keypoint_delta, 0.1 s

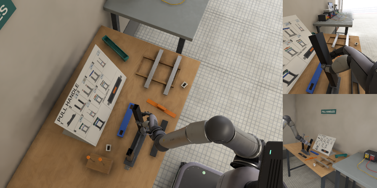R 6 1187 351, -73 63 25, 42 12 90, 26, tips 16 23 104, 18 62 107, 4 61 106, -9 34 55. Base. Camera 1349, 1 93 37, 100 -1 0

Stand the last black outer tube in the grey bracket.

R499510500507501514495497488t501524491i499486497m500491497r500500500 B500500500
